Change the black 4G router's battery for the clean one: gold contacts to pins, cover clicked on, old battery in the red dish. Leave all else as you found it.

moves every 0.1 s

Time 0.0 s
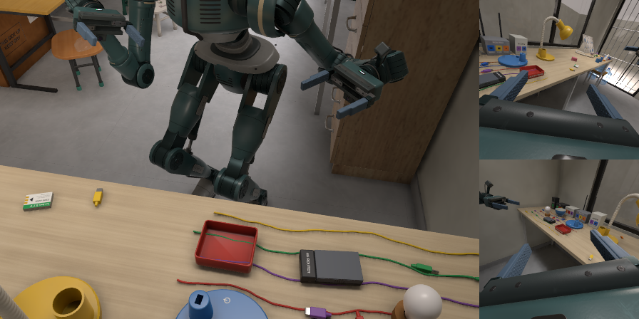C544 R432610463561512421428466439110e420672528 L545623425415507448448499585110e576659516

hold
R500497500 L500498500
R500491500e500491500 L500491500e500491500
R500483500e501483501 L500483500e500482500
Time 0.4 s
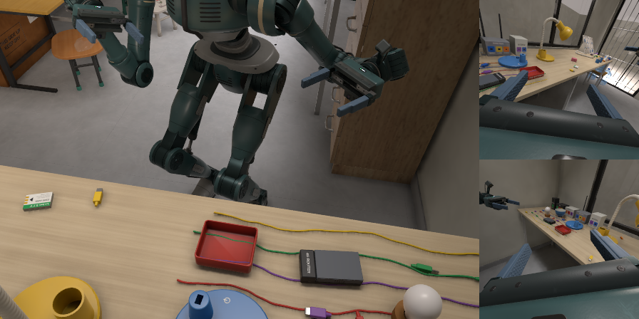C544 R432607463561512421428466439110e419670527 L545621424415507448448499585110e576658516

R500476500e499477499 L500476500e501477500
R500474500e497476496 L500474500e502477499
R500476500e498477497 L500475500e501478499
R500478500e499478499 L500477500e500478500
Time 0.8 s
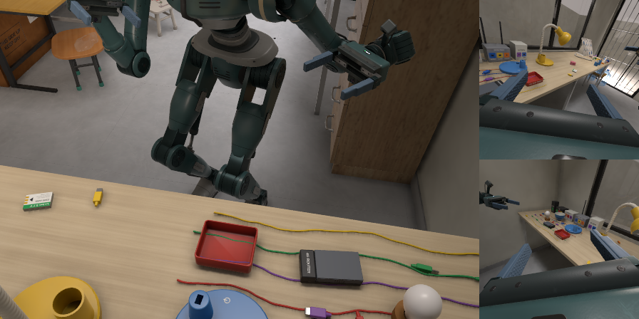C544 R432597463561512421428466439110e419661526 L545610424415507448448499585110e577648515

R500479500e500479501 L500479500e499479500
R500480500e501479502 L500481500e499479501
R500485500e505482506 L500486500e496481503
Re505490506 L500493500e497489502
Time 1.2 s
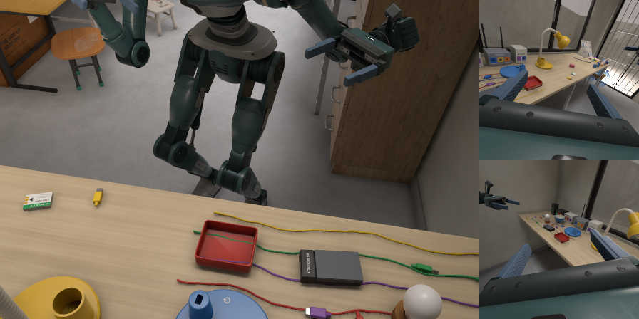C544 R432589463561512421428466439110e419652527 L545603425415507448448499585110e576639516

hold
L500500500
hold
hold
hold
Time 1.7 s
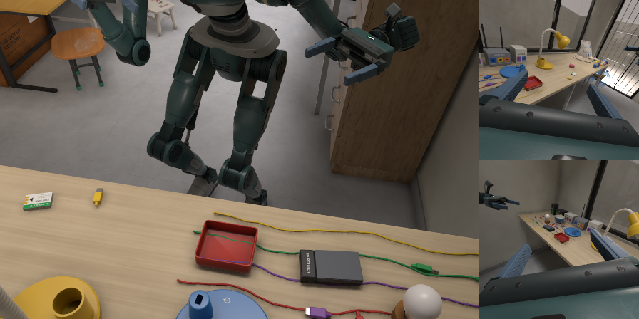C544 R432589463561512421428466439110e420651528 L545603425415507448448499585110e576638516

B502499505
B506498514
B511497526
B515496537
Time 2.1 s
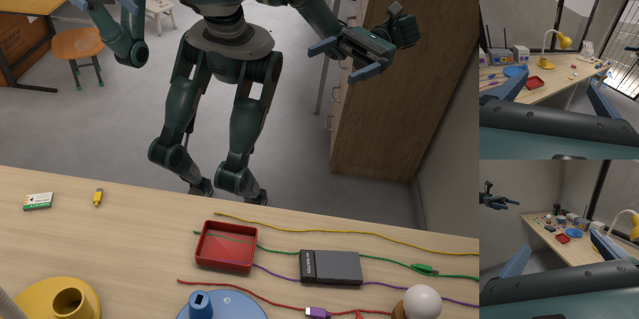C544 R433589460564512424430466437110e418651524 L548603425417507445445499583110e575638518

B519495547
B523493556
B527493563
B530492570
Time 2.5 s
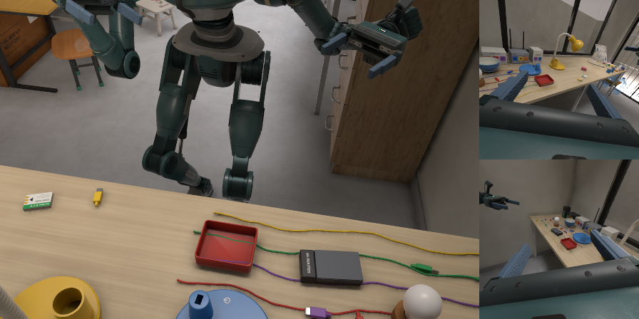C544 R439589445575512435441466427110e415651507 L558603430427507432432499573110e570638525

B532492576
B533492579
B533492580
B534492581
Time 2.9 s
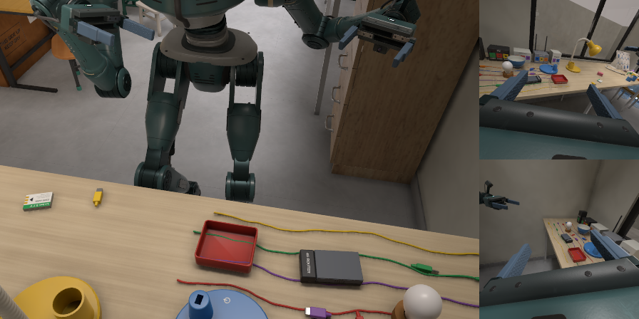C544 R452589427588512454460466415110e414651481 L571603438444507417417499556110e561638534

B533492580
B532492577
B530492572
B528493566
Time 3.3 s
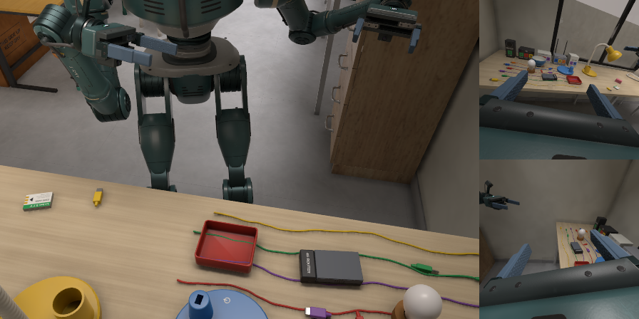C544 R469589412596512475480466408110e420651456 L582603450464507407407499536110e551638541

B524494559
B521494550
B516495540
B512496530
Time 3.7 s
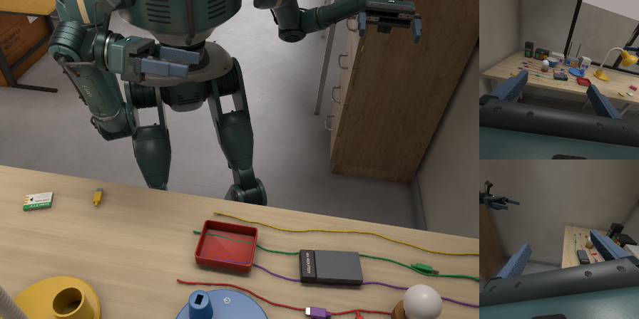C544 R482589404599512490494466406110e426651439 L588603459479507402402499521110e543638544

B507498519
hold
hold
hold
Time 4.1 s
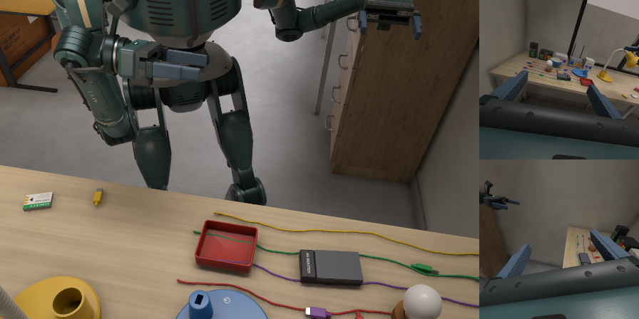C544 R485589402599512493497466406110e428651436 L589603461482507402402499518110e541638545

R504505496501500502500 B500500501
R508511490502501504500
R515521482503502507500
R521529474505503510470
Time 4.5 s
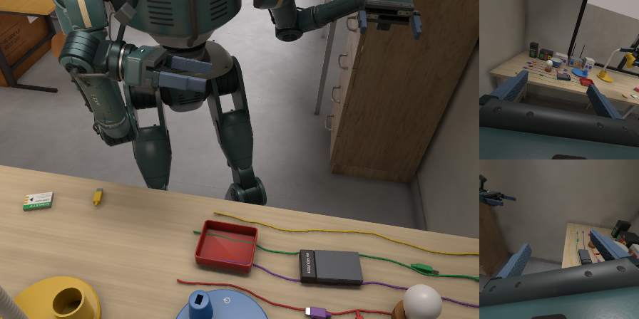C544 R488594398598518492498468405110e428651436 L589603462483507402402499517110e541638545

R527537468506503512500
R529541465507503514500
R530543464507504515500
R530542463507504514500
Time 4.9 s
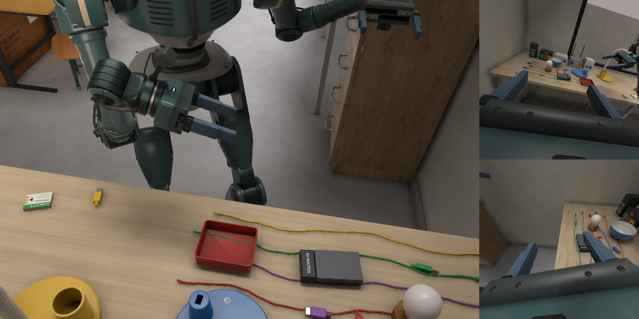C544 R500610384593537491499478402081e429649431 L589603462483507402402499517110e541638545

R530543463507504514500
R529542464507504514500
R529542465507504515500
R529542465507504515500
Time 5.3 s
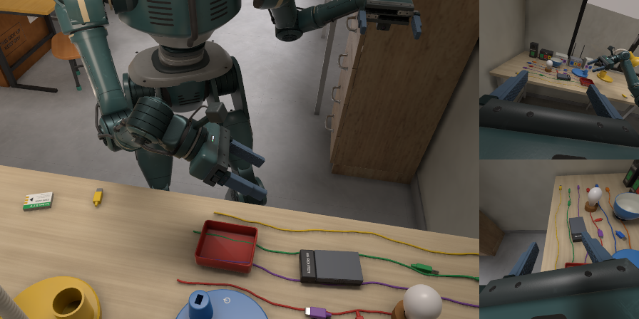C544 R513628368583556491497488401080e435643423 L589603462483507402402499517110e541638545

R528541465507504514500
R526539467507504513500
R521533473505503511500
R516525480504502508500
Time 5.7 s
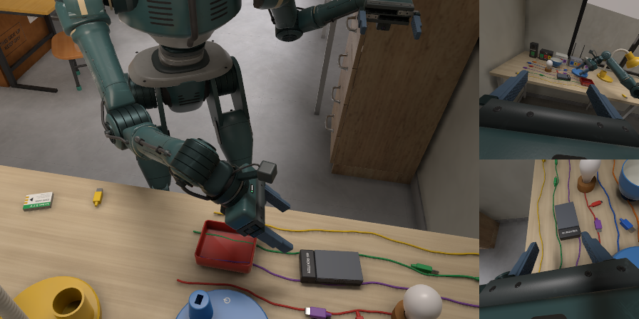C544 R523645354570571494494498400080e443632414 L589603462483507402402499517110e541638545

R509514488502502505500
R505506495
hold
R501500499500500500500
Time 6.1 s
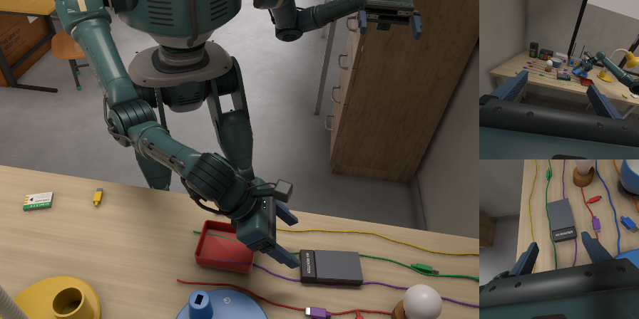C544 R526649351567574495493499400080e446629411 L589603462483507402402499517110e541638545

R500500499
hold
R500501500
R502505499
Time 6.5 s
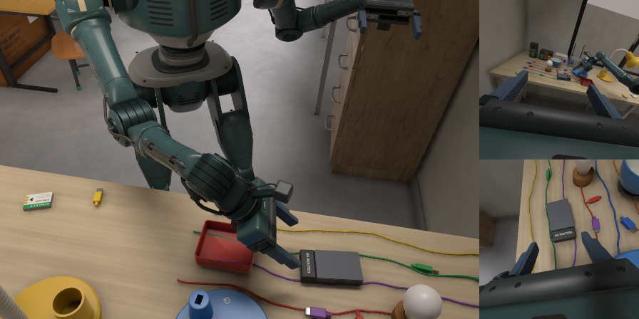C544 R526649351567574495493500400080e446628411 L589603462483507402402499517110e541638545

R504510498
R508516496
R510521495
R510522496
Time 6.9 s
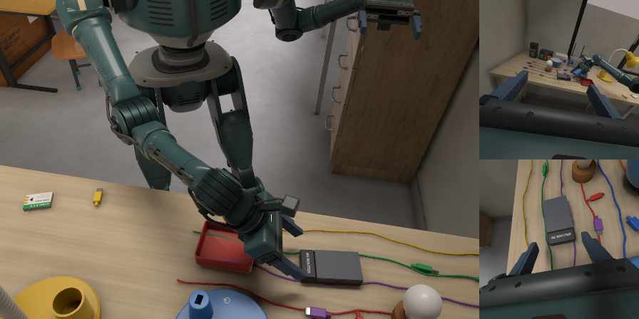C544 R529657349567574495493500400080e448627411 L589603462483507402402499517110e541638545

R508519497
R507516498
R506514500
R505511500
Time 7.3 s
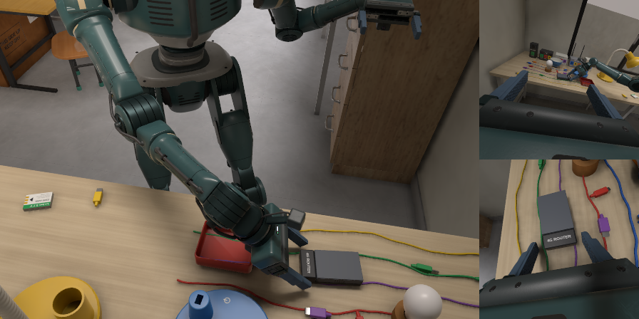C544 R532663348567574495493500400080e450625411 L589603462483507402402499517110e541638545

R503507500500500501500
R501503500
hold
hold
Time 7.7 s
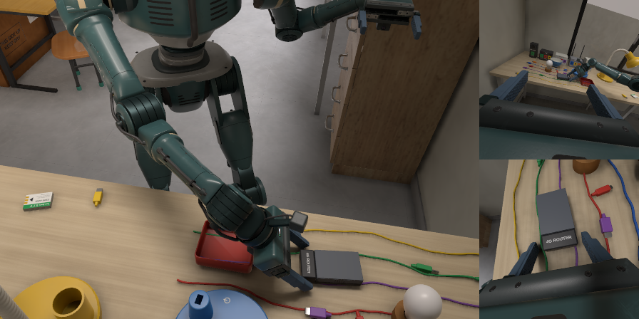C544 R533665348566575495493500400080e451624411 L589603462483507402402499517110e541638545

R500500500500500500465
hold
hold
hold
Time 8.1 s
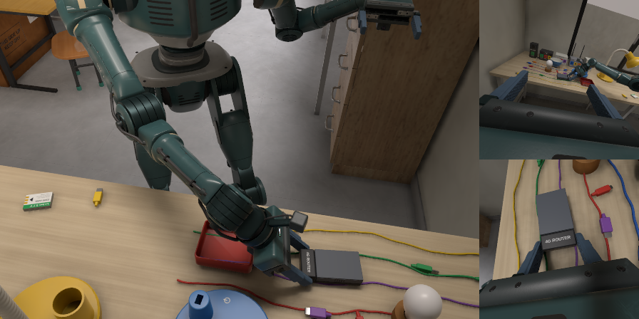C544 R533665348566575495493500400060e451624411 L589603462483507402402499517110e541638545

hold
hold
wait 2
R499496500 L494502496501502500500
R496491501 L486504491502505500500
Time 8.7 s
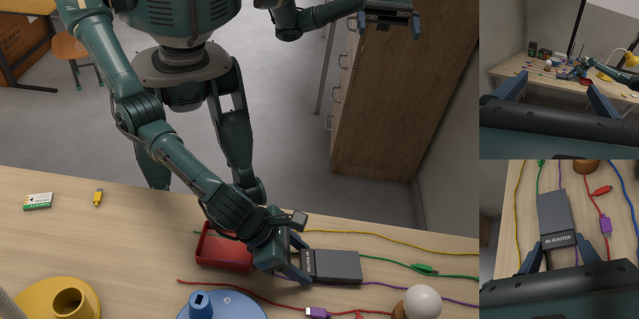C544 R533664348566575495493500400059e451624411 L587603460481508402402499519110e541638545

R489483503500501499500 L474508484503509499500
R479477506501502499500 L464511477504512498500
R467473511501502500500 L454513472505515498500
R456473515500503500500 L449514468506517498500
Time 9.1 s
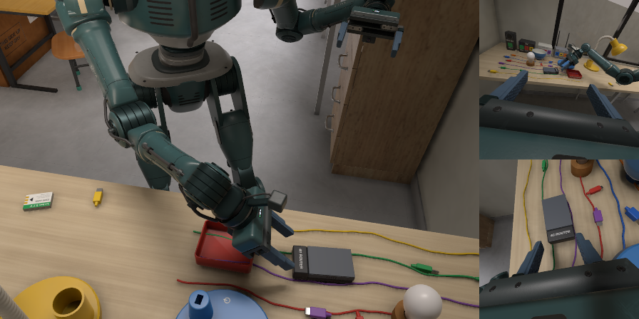C544 R522654352566574493490500401060e445631414 L571608450463514408407500537110e542638544

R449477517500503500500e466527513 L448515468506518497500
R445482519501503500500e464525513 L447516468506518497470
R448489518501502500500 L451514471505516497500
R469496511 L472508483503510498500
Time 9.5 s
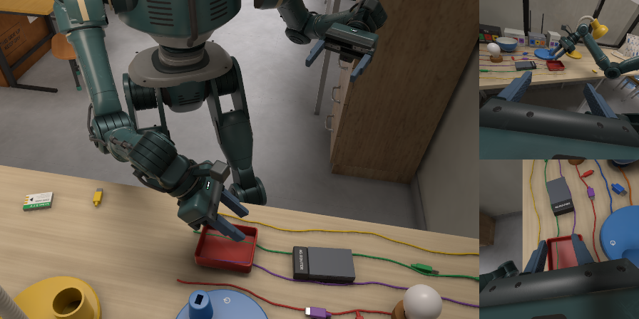C544 R500647360566574490486500401045e431642420 L550614437443523421419500559092e551638541

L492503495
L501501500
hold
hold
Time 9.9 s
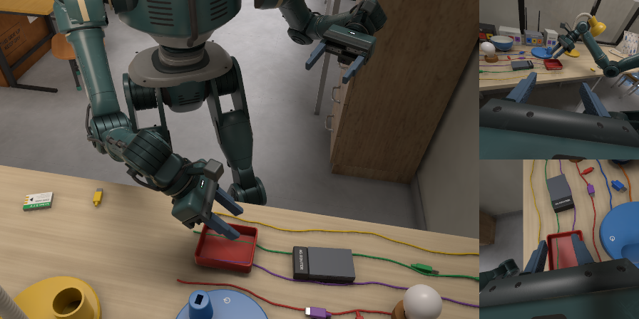C544 R500647360566574491486500401045e429643420 L550615437442524422420500560080e553638540

R506499498 L500500500
R515499494500499500535
R527500489500498500500
R537501486500497500500
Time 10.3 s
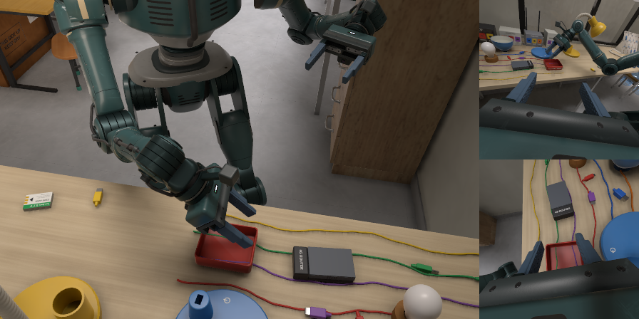C544 R508647357566574492488500401064e433640418 L550615437442524422420500559080e552638540

R540503485499497500500
R536505486499498500500
R525506490
R514504494500499500500
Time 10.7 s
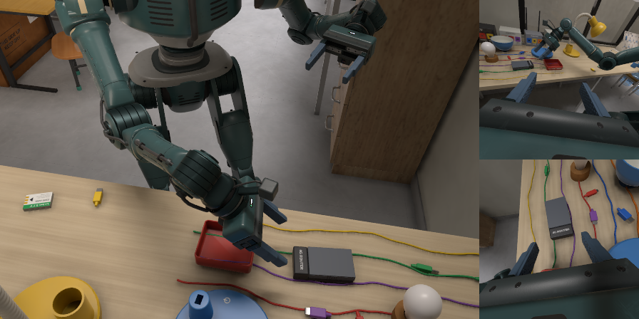C544 R521649352567574494491500400080e443632413 L550615437442524422420500559080e552638540

R506502497
R502501499
hold
hold
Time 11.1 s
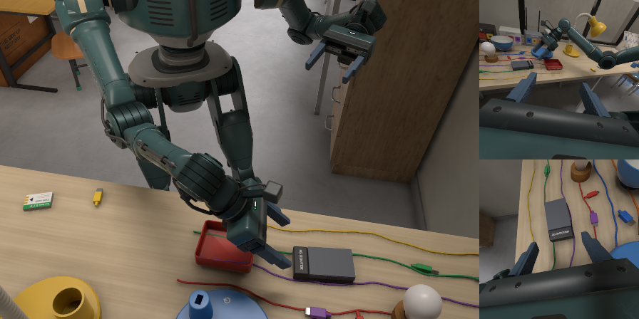C544 R522649351567574494492500400080e444630412 L550615437442524422420500559080e552638540

R502504500
R505509499
R509517499
R512521499
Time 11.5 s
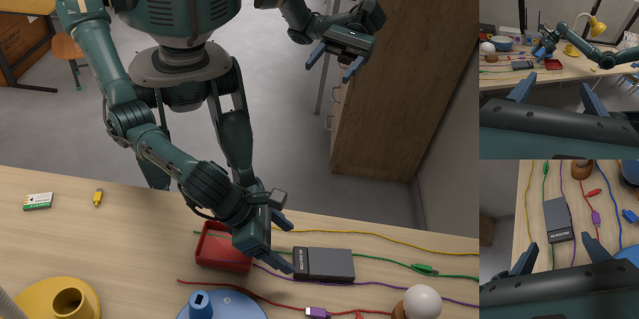C544 R525654351567574495492500400080e445630412 L550615437442524422420500559080e552638540

R512522499
R510520499
R508517499
R506514500
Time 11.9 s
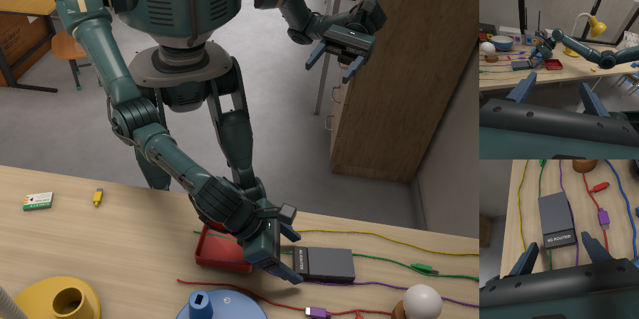C544 R529662350567574494492500400080e447629413 L550615437442524422420500559080e552638540

R504510500
R502506500
R501502499
hold
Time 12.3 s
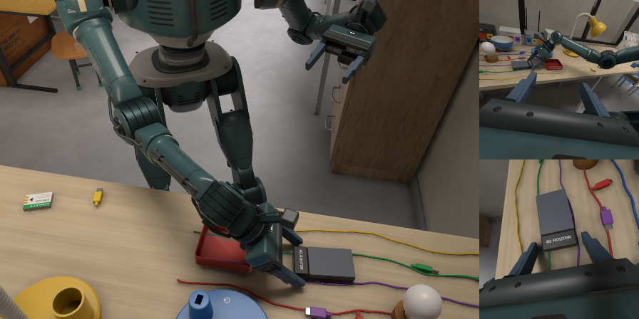C544 R530665350567574494491500400080e448628413 L550615437442524422420500559080e552638540

hold
R500500500500500500465
hold
hold
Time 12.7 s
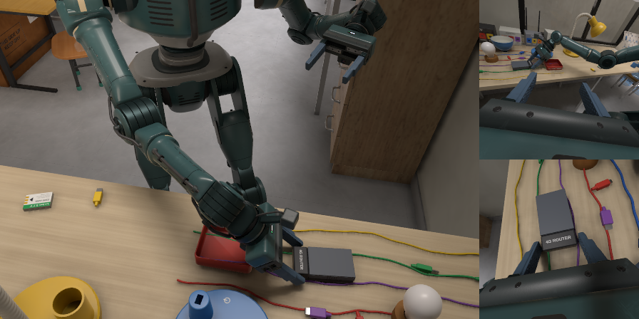C544 R530665350567574494491500400065e448628413 L550615437442524422420500559080e552638540

hold
hold
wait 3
R500497500
R500492500
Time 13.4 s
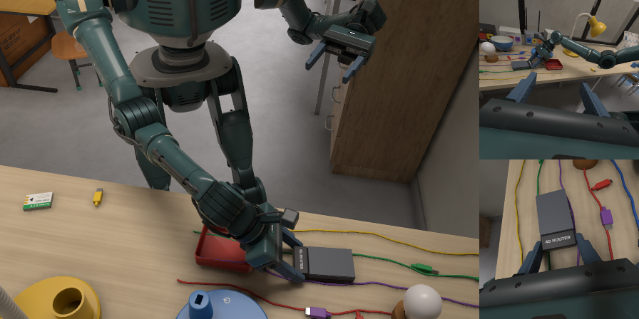C544 R530664350567574494491500400059e448628413 L550615437442524422420500559080e552638540

R500486500
R500483500
R500486500
R500491500
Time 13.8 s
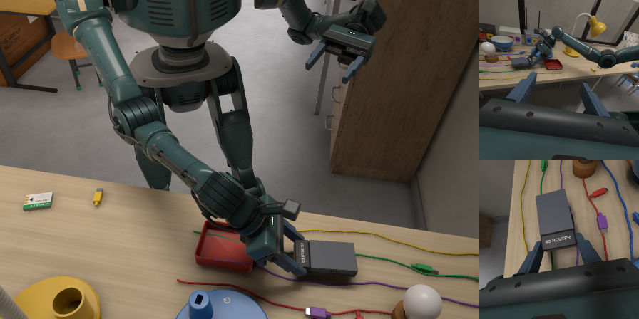C544 R530658350567574494491500400059e449628412 L550615437442524422420500559080e552638540

R500496500
hold
hold
hold
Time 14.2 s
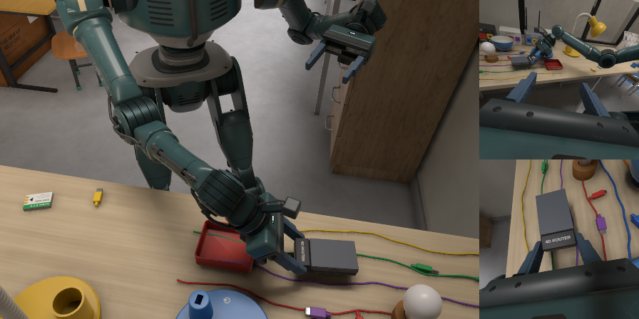C544 R530658350567574494491500400059e449627412 L550615437442524422420500559080e552638540

R495496502 L494502497501502499500
R488490504500501499500 L486504492501505499500
R477484507500502499500 L475507484502509498500
R466480511500502499500e476521508 L465510478503512497500
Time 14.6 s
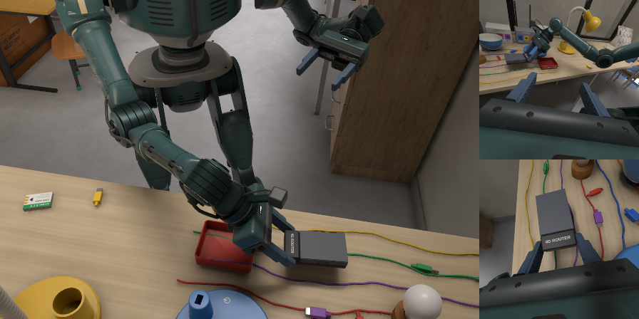C544 R523653353567574493489500401059e445632414 L542617432436527428426500567080e557638537

R455480514500502500500e470524510 L456513473504515496500
R448482517500503500500e467524512 L450514470505517495500
R444487519501503500500 L449515468505518494500e535499442
R442491520501503500500 L449515469504518494500e522504433
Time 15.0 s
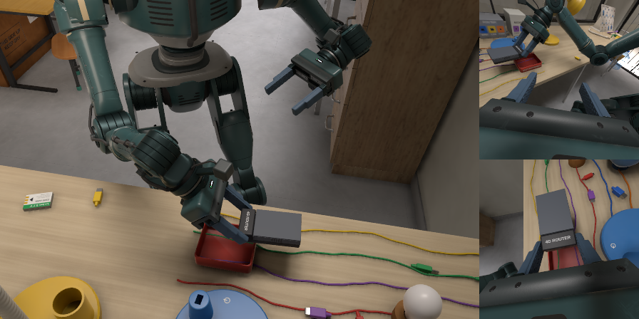C544 R501646360566574490485500401059e432642419 L521623419423536448444500583080e571637519

R441496519501503500500 L449515469503518494500e508509428
R442499519501502499500 L450515469503518494500e495510426
R441503520500502499500 L449515468503518493500e485508425
R441507520500503500500 L449515468502518493500e478504428
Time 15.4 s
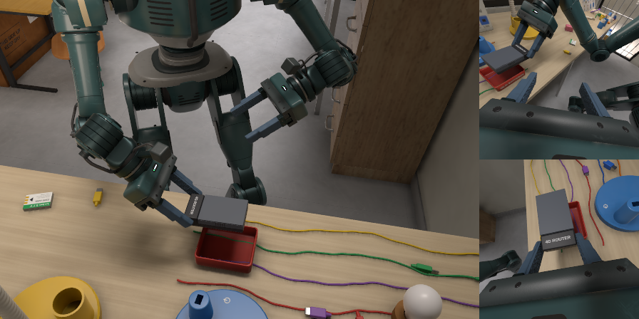C544 R476646369566574487481499402059e416649429 L500630406416546471468500595080e570640488

R442511519501503500500 L450515468501518493500e473499432
R443515519501503500500 L450516468501518493500e468495435
R445522518500503500500 L450516468501518493500e464490438
R449527517500503500500 L450517468500518493500e461485442
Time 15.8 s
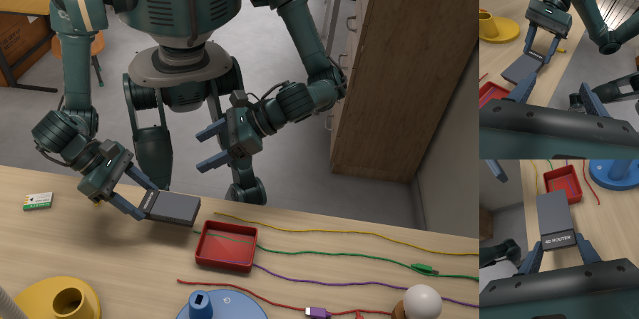C544 R453653377566574484477500403059e401654443 L479637393416554495494500600080e557639461

R459528514 L451518468500518493500e457480445
R470527510500502500500 L453519469499517493500e454476450
R482523506 L458519472499516493500e455473457
R491518503 L464517476499513494500e458473466
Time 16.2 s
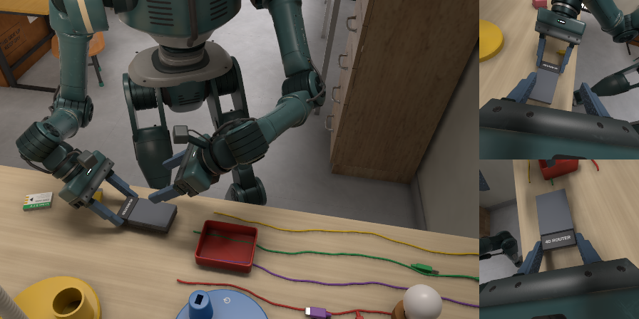C544 R442663381565574483475500403059e394654457 L461645381423562514518499598080e539629440

R497511501 L475512483499509496500
R499506500 L484507490499506498500
R500506500 L493504495
hold
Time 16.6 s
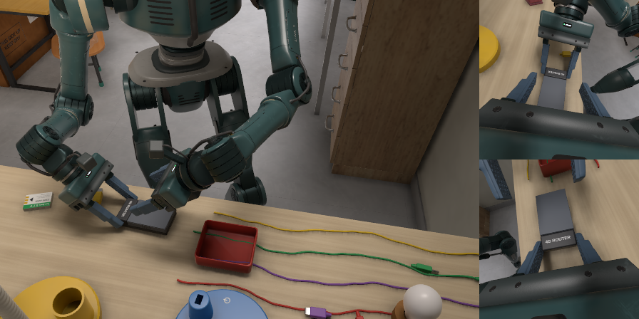C544 R442664381566573482475499403059e394654458 L455648378426564520525500597080e529622433

hold
hold
R500505500 L498505499
R500504500 L497511499
R500503500 L494519500500499500500
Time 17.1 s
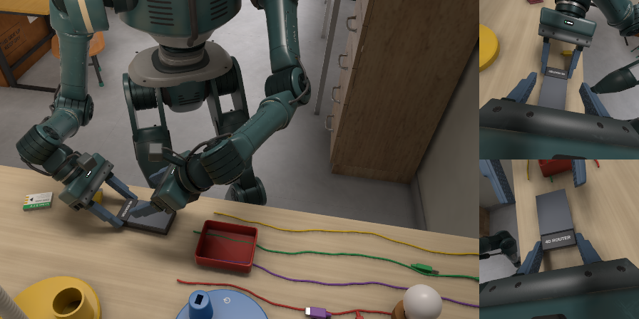C544 R442664381566573482475499403059e394654458 L455650377426564519525500597080e528623433

R500501500 L492524500
L491525500500499500500
L492521500
L494515501
